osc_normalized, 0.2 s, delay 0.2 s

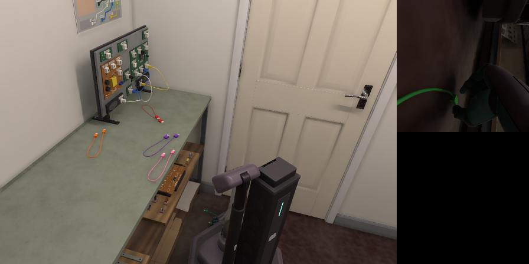R 397 -204 23, 72 31 -62, -37 93 4, 13, tips 15 27 124, 15 67 125, 7 43 74, -10 40 66, -21 39 60. Base. Camera -578 843 1667, 64 -55 -53, -62 -78 7

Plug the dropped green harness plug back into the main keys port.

[0.000, 0.000, -0.003, 0.000, 0.000, 0.000, 0.74, -0.002, 0.013, 0.000, 0.003, -0.012, 0.000, 0.000, 0.000, 0.000, 0.000, 0.000, 0.000, 0.000, 0.000, 0.000, 0.000, 0.000, 0.000]
